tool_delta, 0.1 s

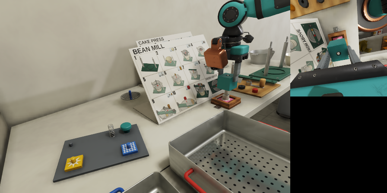R 302 227 630, 0 100 0, 55 0 -83, 52. Camera 343, -5 40 92, 99 11 0

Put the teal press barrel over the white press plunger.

R500500505500500500490
